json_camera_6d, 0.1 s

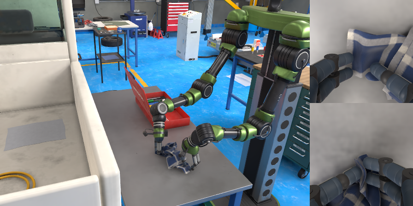R 19 266 1434, -2 90 44, -4 -44 90, 2, tips 0 -8 140, 12 11 143, -12 11 143. L 170 317 1334, -2 90 44, -77 -30 56, 22, tips 0 21 145, 12 -19 147, -12 -18 147. Base. Camera 1703, 2 -90 -44
{"right": {"position": [0.019, 0.266, 1.434], "rotation": [-0.999, 0.002, -0.046, -0.042, -0.440, 0.897], "gripper": 0.002, "thumb": [0.000, -0.008, 0.140], "index": [0.012, 0.011, 0.143], "middle": [-0.012, 0.011, 0.143]}, "left": {"position": [0.170, 0.317, 1.334], "rotation": [-0.637, 0.327, -0.698, -0.771, -0.297, 0.564], "gripper": 0.022, "thumb": [0.000, 0.021, 0.145], "index": [0.012, -0.019, 0.147], "middle": [-0.012, -0.018, 0.147]}, "base": [0.000, 0.000, 0.000]}

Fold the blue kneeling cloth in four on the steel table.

{"right": {"position": [0.020, 0.267, 1.435], "rotation": [-0.999, 0.001, -0.047, -0.043, -0.439, 0.897], "gripper": 0.000, "thumb": [0.000, 0.005, 0.133], "index": [0.012, -0.002, 0.138], "middle": [-0.012, -0.003, 0.139]}, "left": {"position": [0.170, 0.318, 1.334], "rotation": [-0.637, 0.329, -0.698, -0.771, -0.294, 0.565], "gripper": 0.015, "thumb": [0.000, 0.017, 0.146], "index": [0.012, -0.014, 0.147], "middle": [-0.012, -0.013, 0.147]}, "base": [0.000, 0.000, 0.000]}
